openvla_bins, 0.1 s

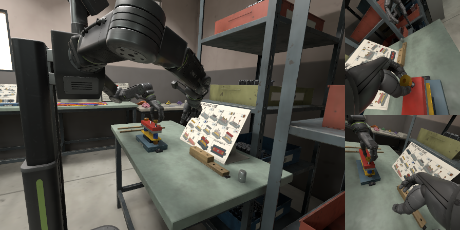R 52 20 703, -37 87 33, 44 -14 88, 40, tips 12 13 105, 20 65 106, 5 66 106, -8 34 55, -17 33 50. L -92 31 947, -5 99 16, -87 -12 48, 25, tips 12 -19 105, 20 -58 106, 5 -57 105, -8 -36 47, -18 -35 43. Base. Camera 372, 4 -98 -18

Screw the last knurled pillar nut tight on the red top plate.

128 128 128 128 128 128 127 128 128 128 128 128 128 128 128 128 128 128 128 128 128 128 128 129 128 128 128 128 35 128 128 128 128 128 128 128 128 128 128 128 128 128 128 128 128 128 128
